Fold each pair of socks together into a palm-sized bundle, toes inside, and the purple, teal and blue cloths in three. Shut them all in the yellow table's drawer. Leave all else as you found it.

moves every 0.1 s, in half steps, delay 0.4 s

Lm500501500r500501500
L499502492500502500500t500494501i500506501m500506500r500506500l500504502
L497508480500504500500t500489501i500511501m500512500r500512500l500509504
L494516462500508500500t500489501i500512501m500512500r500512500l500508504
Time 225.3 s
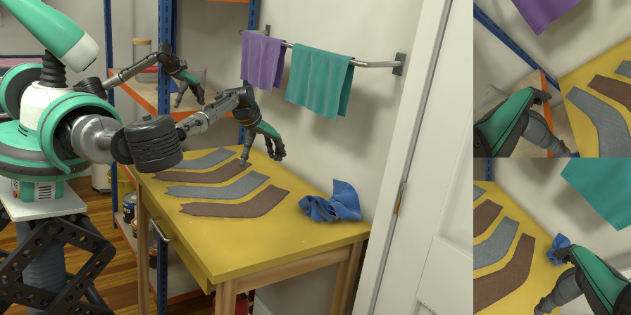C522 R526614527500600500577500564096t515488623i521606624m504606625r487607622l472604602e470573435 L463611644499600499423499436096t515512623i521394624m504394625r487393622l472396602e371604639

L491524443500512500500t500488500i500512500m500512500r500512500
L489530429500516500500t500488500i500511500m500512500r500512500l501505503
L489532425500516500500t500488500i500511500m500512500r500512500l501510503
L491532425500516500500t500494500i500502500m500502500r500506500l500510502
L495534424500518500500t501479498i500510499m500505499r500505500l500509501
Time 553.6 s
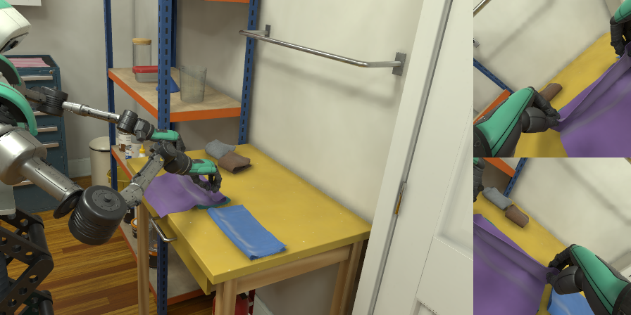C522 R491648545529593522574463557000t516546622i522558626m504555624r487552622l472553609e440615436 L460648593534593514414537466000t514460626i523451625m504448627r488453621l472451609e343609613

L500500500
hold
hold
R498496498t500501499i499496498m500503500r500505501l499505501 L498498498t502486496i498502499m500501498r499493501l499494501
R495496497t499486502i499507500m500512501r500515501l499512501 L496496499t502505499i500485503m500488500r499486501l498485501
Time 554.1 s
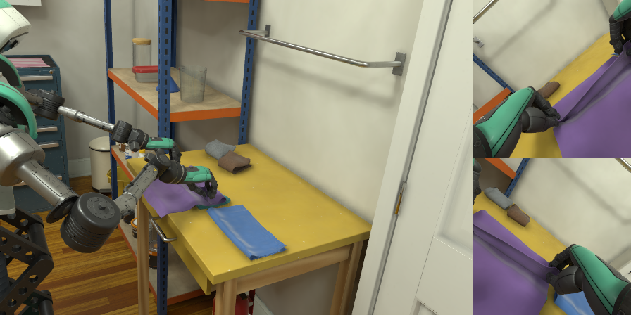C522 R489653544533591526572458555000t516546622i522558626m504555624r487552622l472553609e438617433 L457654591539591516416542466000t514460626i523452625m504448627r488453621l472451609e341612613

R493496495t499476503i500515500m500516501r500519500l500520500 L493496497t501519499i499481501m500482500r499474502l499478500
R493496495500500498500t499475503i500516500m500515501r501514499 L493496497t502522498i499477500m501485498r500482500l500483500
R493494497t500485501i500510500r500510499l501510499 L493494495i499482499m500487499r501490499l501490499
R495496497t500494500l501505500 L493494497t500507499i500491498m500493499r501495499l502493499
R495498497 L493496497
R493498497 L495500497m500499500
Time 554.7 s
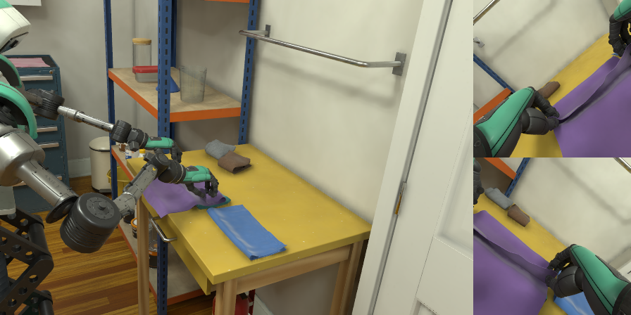C522 R488652543533591526572458555014t515535623i521563625m504565625r487564622l471565610e438617433 L456654591539591516416542466007t515463625i522442628m504439626r487440622l471438610e340612613

R493498497 L495500495l500499500
R493498497 L493498495
R491492495 L489492496
R487484494 L487484494
R484474490 L485474492
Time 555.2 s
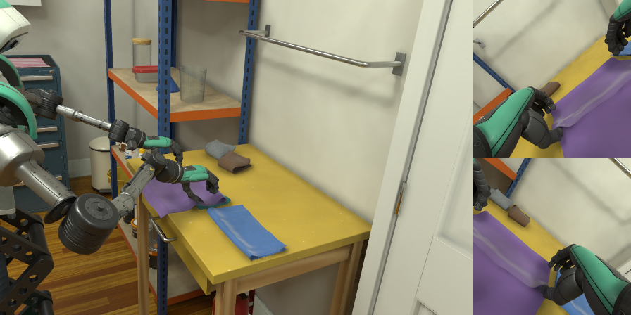C522 R487651542534591526572458555038t515520624i521573625m504573626r487574621l473576610e437617432 L455653590539591516416542466038t515480624i521427625m504426625r488427622l473425609e339612613

R482470489 L482470489
R487478494 L487480492
hold
R500500500
hold
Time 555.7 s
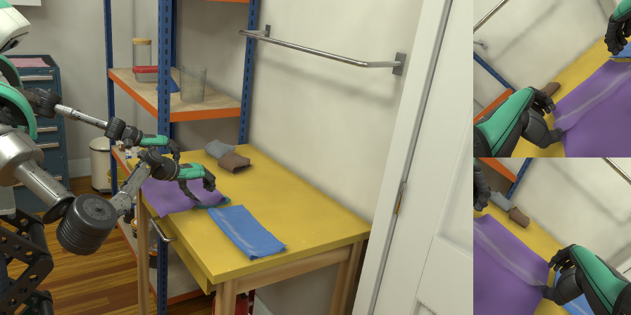C522 R484649541534591526572458555038t515520624i521573625m504573626r487574621l473576610e437616430 L452650588539591516416542466038t515480624i521427625m504427625r488426622l472424609e337611614

hold
hold
R493498495504500497500e499494490 L493496497501500496500
R484496490507500493500 L487494494502500490500
R469494482510500486500 L474494488507500483500
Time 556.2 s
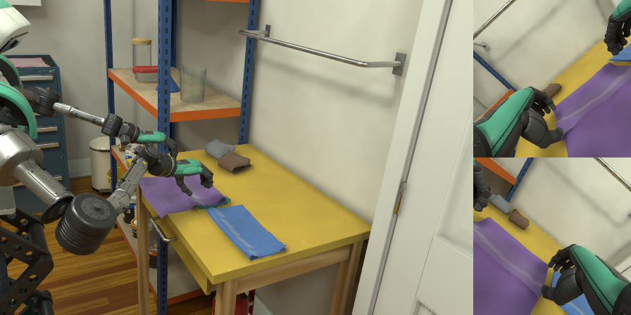C522 R482646540534591526572458555038t515520624i521573625m504573626r487574621l473576610e437615429 L451648588539591516416542466038t515480624i521427625m504427625r488426622l472424609e336610615

R456494474513500482500 L465496481509500478500
R449496469517500477500 L456498478510500474500e458512500
R447498470519500477500 L454500477510500472500
R445504468519500477500 L450504475512500472500
R442508466518500475500e462506461 L447508474512500472500
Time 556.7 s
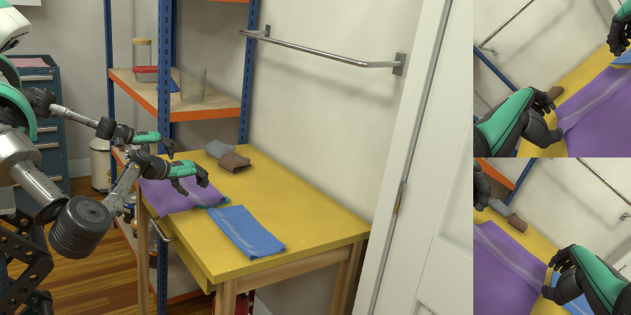C522 R478645537540587530569450553038t515520624i521573625m504573626r487574621l473576610e435615425 L447646586547586519420550468038t515480624i521427625m504427625r488426622l472424609e333611615

R438514465518500475500 L443514470512500470500
R438518465518500475500 L443520470512500472500
R445526468517500477500 L447526470510500474500
R451532473515500481500 L454530475509500478500
R461548480512500486500 L461546480506500483500e490520485
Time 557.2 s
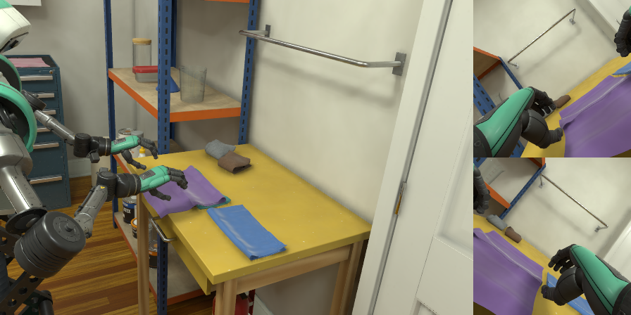C522 R464645529557570544555428543038t515520624i521573625m504573626r487574621l473576610e426618413 L435646580567570527435572474038t515480624i521427625m504427625r488426622l472424609e322615613

R467560483508500489500 L469560484504500487500
R478556487 L480556489503500491500
R487542492502500498500 L487542494503500495500
R495522497 L493522497
R500508500
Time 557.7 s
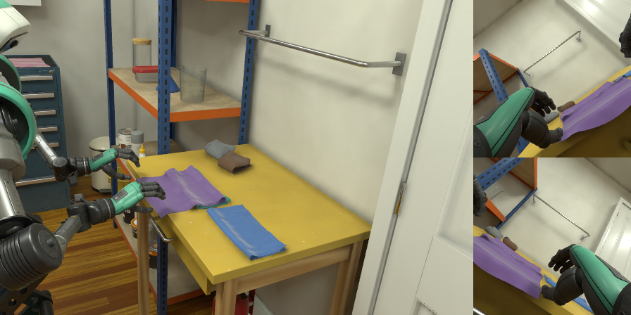C522 R452653522567553552542415532038t515520624i521573625m504573626r487574621l473576610e417622408 L423655573579553531451585480038t515480624i521427625m504427625r488426622l472424609e314621609

hold
R500500500
hold
hold
R502502502 L505502503
R507506505 L509506507
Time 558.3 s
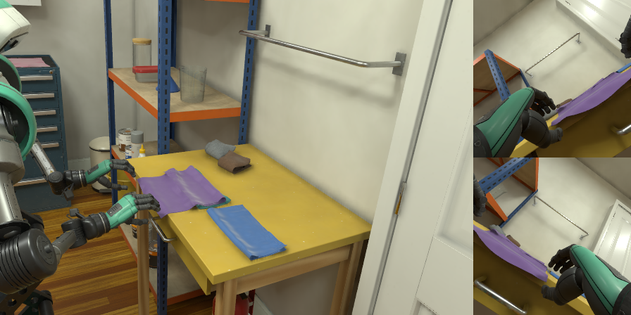C522 R450660521568550553540414531038t515520624i521573625m504573626r487574621l473576610e414625409 L421662572580550532454587482038t515480624i521427625m504427625r488426622l472424609e314625606

R515510508 L516508510
R522512511 L520510513
R524510515 L524508515
R524506515e513506516 L526504514
R526502514e513504516 L527502516
R526502514e510504515 L526500514
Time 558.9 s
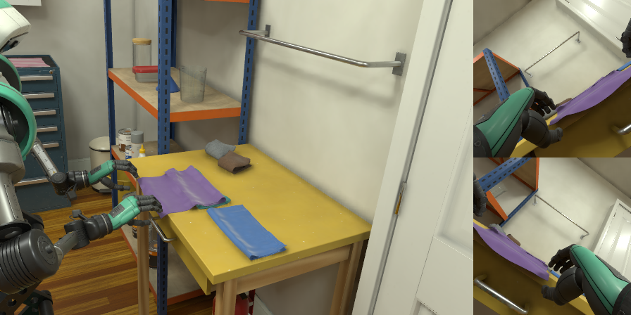C522 R452662522568550553540414531038t515520624i521573625m504573626r487574621l473576610e414626410 L423663573580550532454587482038t515480624i521427625m504427625r488426622l472424609e315625606

R522500513 L520500511
R515500508 L513500506
L505500505
hold
hold
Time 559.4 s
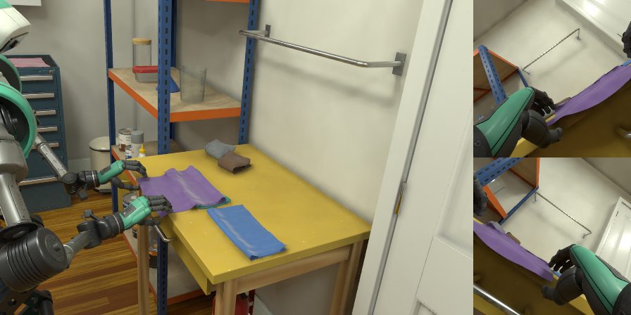C522 R458663526568550553540414531038t515520624i521573625m504573626r487574621l473576610e416628414 L429664577580550532454587482038t515480624i521427625m504427625r488426622l472424609e319626606

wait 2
R500496500t500502500i500498500m500498500r500498500l500499500 L500496498t500498500i500501500m500502500r500502500l500502500
R498490500t500505500r500495500l500495500 L500492498t500497500m500501500r500505500l500505500
R498488500t500502500i500498500m500497500r500498500l500499500 L498490498t501492499i500503500m500502500
R498488498t500503500i500498500r500497500l500496500 L498492500t500497500i500503500m500504500
Rt500509498i500495499m500497499r500495500l500494500 Lt500498500i500503500
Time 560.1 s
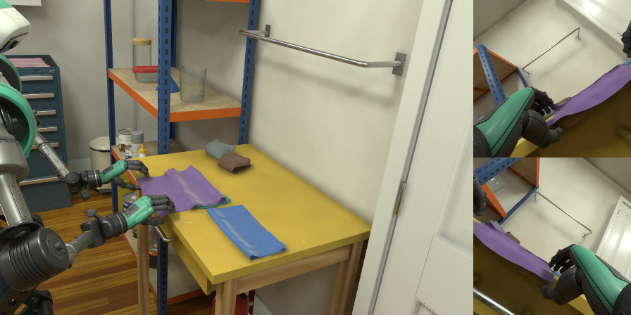C522 R460663527568550553540414531038t515520624i521573625m504573626r487574621l473576610e417628415 L431664578580550532454587482038t515480624i521427625m504427625r488426622l472424609e319626606

Rt500501500i500499500m500499500r500497500l500496500 L500498500t500497500m500501500r500503500l500503500
Rt500507498i500496499m500497499r500495500l500495500 Lt500500501m500501500r500499500l500499500
Rt500498501i500500501m500498500r500499500l500500499 Lt499500500i500499500r500503500l500503500
R498500500t500501500i500499500m500499500r500497500l500498500 L498498498t500496499i500502500m500503500r500504500l500504500
Rt500505499i500497500m500499500l500498500 Lt500498500i500501500m500502500r500501500l500501500
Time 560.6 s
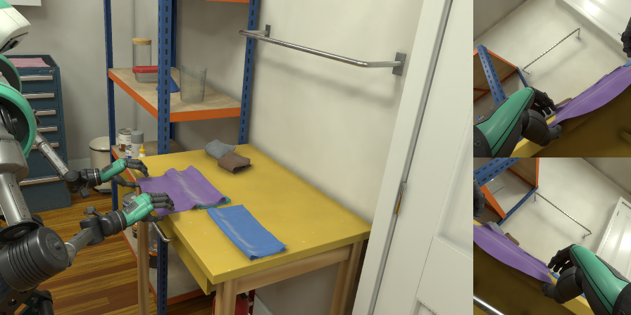C522 R459661527568550553540414531030t515525624i521570625m504570625r487569621l472571610e417627414 L431663578580550532453587482029t515475624i521430625m504431625r488431622l472429609e319626606

Rt500499500i500499500m501500500r500499500l500499500 Li500499500m499500500r500502500l500502500
Rt500505499i500496499m500498500r500498500l500497500 Lt500493499i500502500m500501500
Rt500496501i500501500m500499500r500503500l500503500 Lt500501500i500500501m500499500r500499500l500499500
Rt500499501i500499500m500501500r500498500l500498500 Lt500497499i500502500m501502500r500502500l500502500
R498498498t500503500i500498500m500499500r500498500l500498500 Lt500502501i500501500m500502500r500501500l500501500
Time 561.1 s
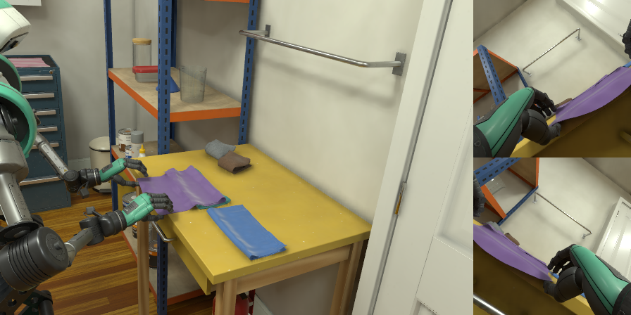C522 R459661527568550553540414531021t515531623i521566625m504568625r487564621l472566609e417627414 L430663578580550532454587482024t515472624i521432625m504433625r488434622l472432609e319625606

Rt500499500i500501500m500500501r500498500l500498500 Lt500501500m500501500r500503500l500503500
Rt500506499i500498500m500497500r500498500l500498500 Lt500495499i500504499m500501499r500502500l500502500
R500500500t500498501i500500501m500498500r500502500l500502500 Lt500500501i500501500m500502500r500499500l500499500
Rt500502500i500499500m500499499r500498500l500499500 Lt500499500m500501500r500501500l500501500
Rt501508498i500496499m500497499r500497500l500498500 Lt500494499i500502500m500502500r500502500l500502500
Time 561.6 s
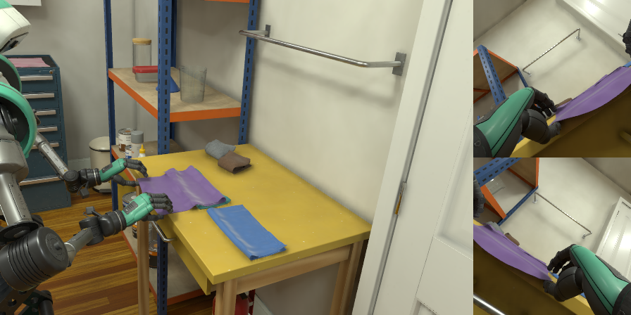C522 R459661527568550553540414531021t515530624i521565625m504567625r487563622l472565609e417627414 L430663578580550532454587482021t515470624i521433625m504434625r488436622l472434609e319626606

Rt500498500i501500500m500499500r500502500l500501500 Lt500501500i500499500m500499500r500499500l500499500
Rt500498501i500501501m500501501r500499500l500499500 L498500498t500496499i500501500m500501500r500502500l500502500
R498500500t499500500i500499500m500501500r500498500l500498500 Lt500502501r500500499l501500500
Rt500499501i500498500m500498500r500499500l500499500 Lt500501501i500503501m500503501r500501500l500501500
Rt500503499i500497499m500498499r500497500l500497500 Lt500501500i499500500m500500501r500502500l500502500
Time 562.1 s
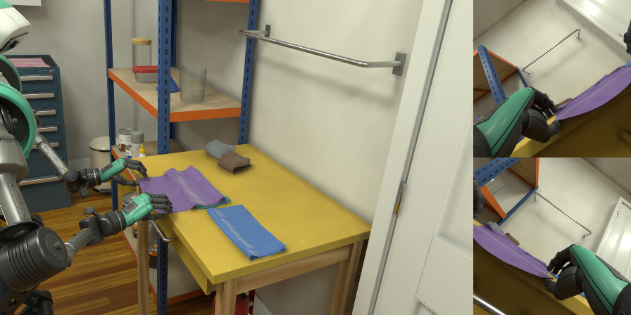C522 R459661526568550553540414531013t516535623i521562625m504564625r487561622l472563609e417627414 L430663578580550532454587482015t515466623i521435625m504436625r488438622l472436609e319626606

Rt501508498i500495499m500497500 Lt501492498i500504499m500502499r500503500l500503500
Rt500499500i500501500m500501500r500501500l500501500 Lt500499500i500502500m500501500r500501500l500501500
Rt500503500i500499500m500499500r500499500l500498500 Lt500495499i500504499m500503499r500503500l500503500
R498498498t499496502i500501501m500499501r500497500l500497500 Lt499503501i500500501m500501500
Rt500501501i500497501m500496501r500495500l500494500 L498500500t500498501i500504500m500505500r500505500l500505500
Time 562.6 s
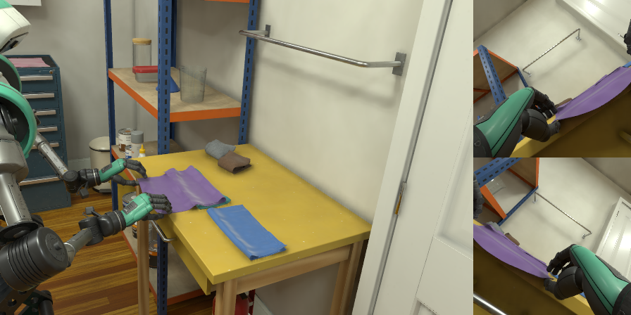C522 R459661526568550553540414531013t515534624i521561625m504563625r487560622l472562609e417627414 L430663578580550532454587482015t515467624i521436625m504437626r488439622l472437609e319626606

Rt500502500i500496500m500496500r500495500l501494500 Lt500499501r500505500l500505500
R500500500t500505500i500494500m500494500r500495500l501494500 Lt500497500i500505500m500504500r500505500l500505500
Ri500494500m500494500r500495500l500494500 Lt500496500i500505500m500505500r500505500l500506500
Rt500504500i500495500m500495500r500494500l500494500 Lt500496500i500505500m500505500r500506500l500506500
Rt500504500i500494499m500494499r500495500 Lt500496500i500505500m500505500r500505500
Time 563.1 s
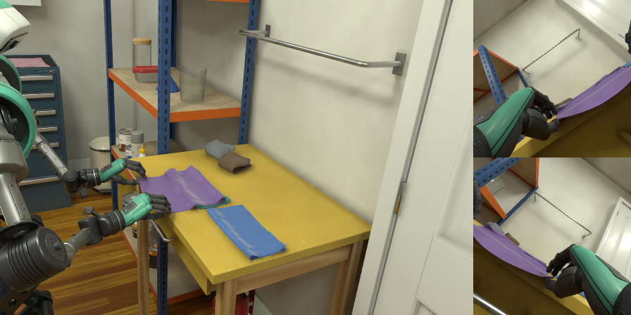C522 R458661526568550553540414531009t515535624i521559626m504560626r487556622l472557610e417627414 L430663578580550532454587482008t515464624i521440625m504441625r488444622l472442609e319626606

Rt500505500i500493499m500494500 Lt500495500i500506500m500505500
Rt500507499m500494499 Lt500494500i500507499m500506500
Rt500504499i499495498m500496499 Lt500493499i500507498
Rt501513496i499493498 Lt501490497m500503498
Rt502520493i499491496m501495497 Lt501483495i499510497m501505497
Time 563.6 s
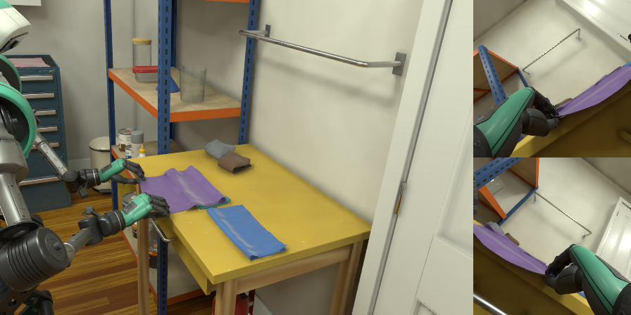C522 R458661526568550553540414531000t515539625i521553626m504554626r487549622l472549610e417627414 L430663578580550532454587482000t515461625i521446626m504447626r487451622l472450609e319625606

Rt502524491i499489496m501494497 Lt501485495i499507497
hold
L500498498t501486496i498508497
R498500498
hold
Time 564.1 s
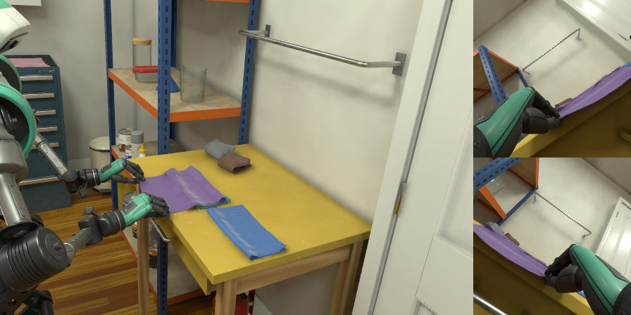C522 R458661526568550553540414531000t515539626i522551626m504550626r487547622l472549610e417627414 L430663578580550532454587482000t515461626i522448626m504450626r487453622l472451609e319625606

L498500500
hold
L500500500
hold
hold
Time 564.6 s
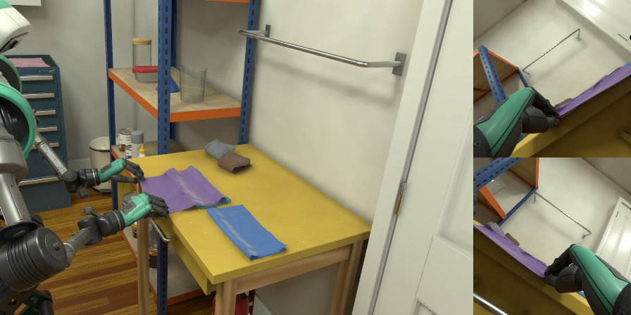C522 R458661526568550553540414531000t514540625i523550626m504551626r487547622l472549610e417627414 L430663577580550532454587482000t515460626i521447626m504449627r487453622l472451609e318626606

L500500500
Lt501486496i499510497
Lt501485495
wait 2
R500490500 L500490500t502483495i499509497
R502480502498500502500 L500478500498500502500
R509464503495500507500 L505464503495500509500t502483494
R515452508490500512500 L511452506494500515500t501482494i499510496e499470522
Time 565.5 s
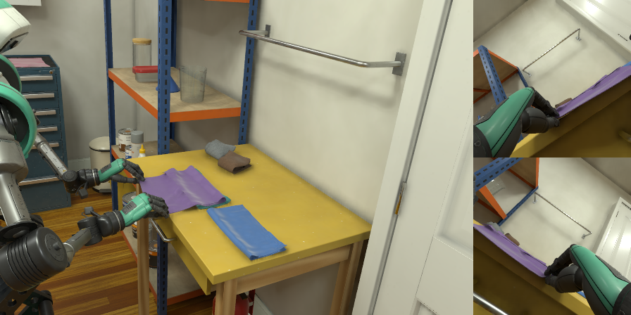C522 R458661526568550553540414531000t514540625i523550626m504551626r487547622l472549610e417627414 L430663577580550532454587482000t514461626i521448626m504450626r487453622l472451609e318626606

R522450513487500518500 L520448511491500522500m500506497
R527452516483500523500 L529450516490500526500
R529458516481500523500 L533456515490500528500t501482494
R531460518481500523500 L533460517490500528500t502481493i497511496
R533466519483500523500 L533466517488500528500t502479493i497512496
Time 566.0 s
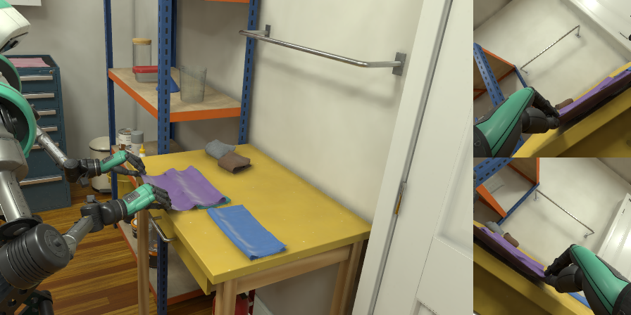C522 R460654527565557550545418535000t514540625i523550626m504551626r487547622l472549610e419624412 L431655578576557531447582479000t515460626i522448626m504450626r487453622l472451609e318622609

R533472519483500523500 L533470519488500528500t502478492i498513495m500507496
R535476519482500525500 L535474519490500528500t503477492
R536478521482500525500 L538478521490500528500
R538480521481500523500e538478539 L537480519488500528500e546470509
R538484521483500523500e537480541 L538484521488500528500
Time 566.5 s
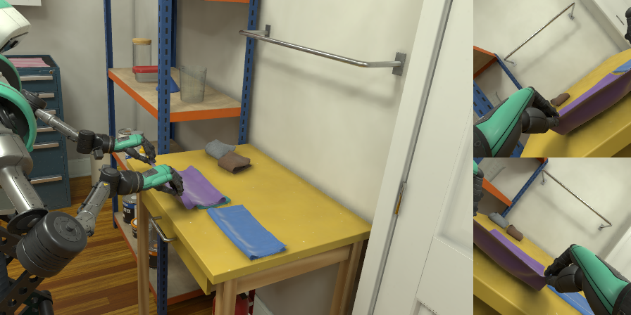C522 R468644532551576539560436547000t514540625i523550626m504551626r487547622l472549610e426618414 L439645582560577524429564471000t514460626i521448626m504450626r487453622l472451609e323615614

R536490521483500523500e533482544 L538490521488500528500
R534496521482500525500 L538496521488500528500
R536500521481500523500 L537498519490500526500
R535504519483500523500 L535504519490500526500
R533506519483500523500 L535506519490500526500
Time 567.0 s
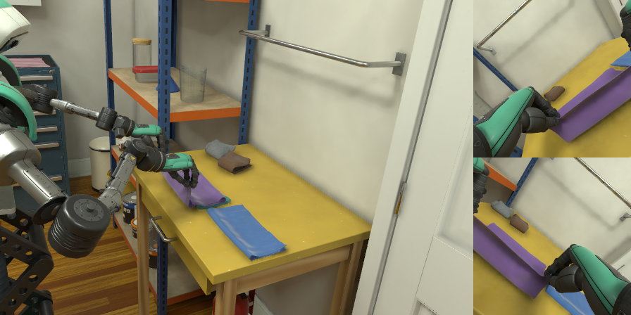C522 R477640536533591526572458555000t514540625i523550626m504551626r487547622l472549610e436614424 L448641587538591516415541466000t514459626i523450625m503450626r487453622l472451609e334608616

R533508519483500523500 L535506519490500526500
R533510519481500523500 L535510519488500528500
R533512519481500523500 L535512519488500528500
R533516519481500523500 L535516519490500528500
R531520518483500523500 L533520517490500526500
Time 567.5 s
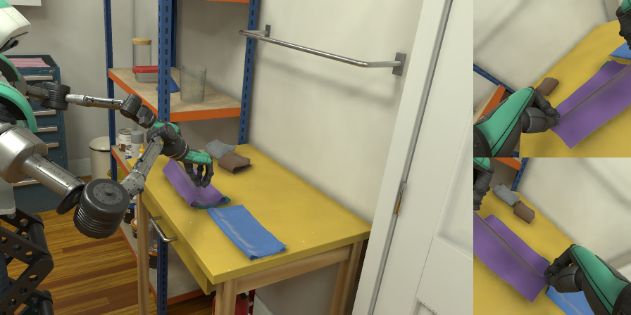C522 R485641541513599510578484560000t514541625i523550626m504551626r487547622l472549610e442611437 L457642592515599506408516464000t514459626i523450625m503449626r487453622l472451609e347604614

R529526516485500520500 L531528516491500524500
R526530514486500516500 L526532514493500519500
R520528509489500510500 L520530511496500515500
R511522506495500505500 L511522508497498509500
R504512501498502502500 L505512503
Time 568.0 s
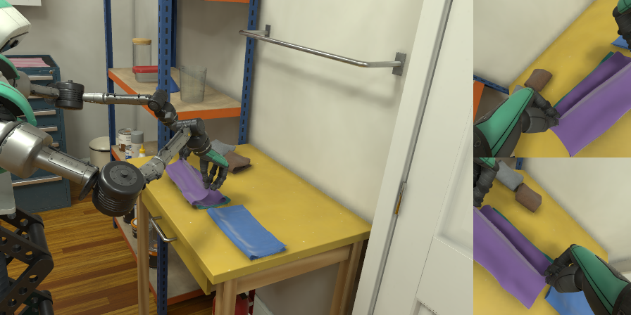C522 R492645546491599494578511561000t514541625i523550626m504551626r487547622l472549610e446608453 L465647596490599496407489464000t513459626i523450625m503449626r487453622l472451609e362601608

L500504502500500500500
hold
hold
hold
hold
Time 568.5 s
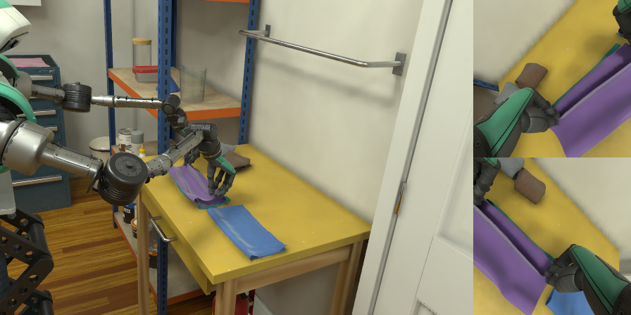C522 R496651547483598487577521560000t514541625i523550626m504551626r487547622l472549610e446606463 L469653598481598492409479464000t513459626i523450625m503449626r487453622l472451609e371601601

R507500503 L502500502
R511500506 L505500503
R513502508 L507502503
R511504506 L505502503
L502502502
hold
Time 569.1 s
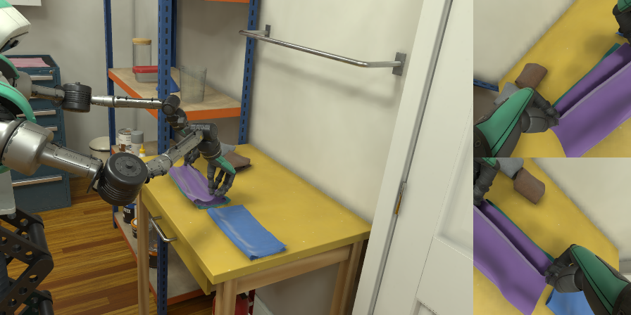C522 R496651548483598488578521559000t514541625i523550626m504551626r487547622l472549610e446606463 L469653598481598492409479464000t513459626i523450625m503449626r487453622l472451609e371601601

hold
hold
R500500500
R502500500t503517494i498492497m500496497r500502500l499503500 L500498502t503482493i497508497m502505497r500498500l500498500
R504498501t502502498i499506501m499507499r499512501l497511501 L503498504t502497498i499496500m501494499r499488501l498490501
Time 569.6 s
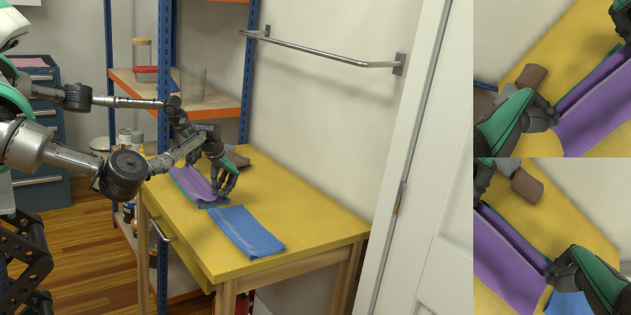C522 R498652549483598488578521559000t514541625i523550626m504551626r487547622l472549610e446606466 L470653599481598492409479464000t513459626i523450625m503449626r487453622l472451609e372601600

R505498503t501485500i499517501m499520501r500522501l498521501 L505498503t502515499i500483501m501480501r499478501l499479501
R505498503t501479500i499521501m500516500r500524501l500521500 L505498503t502521499i500478500m500477500r499474501l500478500
R504498501t501479500i499520498m500515499r501515499 L506498501t502521499i499479498m500483499r501484499
R505498503t500489500i499511498m501507499r501507499l501508499 L506498501t500512499i499488498m500493498l501492499
R505498503l501505499 L506498501t500504500l501496499
R505498503m500502500 L504496501
R504498501 L505498503
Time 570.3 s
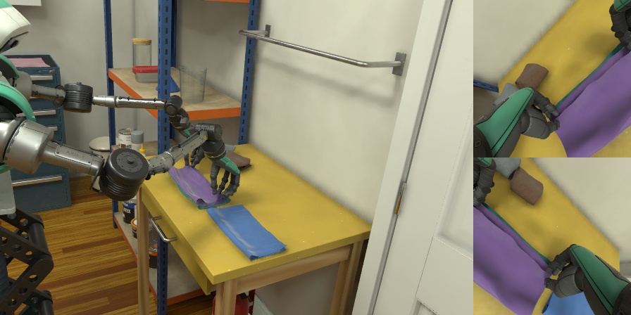C522 R499652549483598487578521559019t515531625i522563627m503566627r487566623l470567611e446605467 L470653600480598492409479464018t515469625i522438627m504433627r486433623l471433610e373600600

R505498503t500501500i500499500 L505498503
R505494503 L505494503i500501501
R504488501 L504486501
R502478502 L502478502
R500470500 L500472500
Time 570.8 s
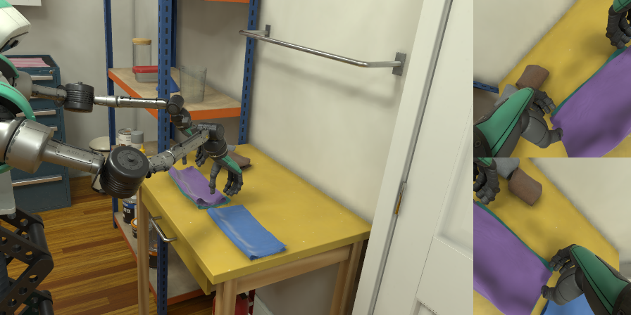C522 R501651550483598488578521560039t515520625i521574625m504573625r488573622l472576609e446605469 L472653600480598492409479464039t515480624i521426625m504426625r488426622l472424609e374600599

R496464499 L495466497e496482511
R491460493 L489460494
R489466494 L487466494
R491482495 L491482497
hold
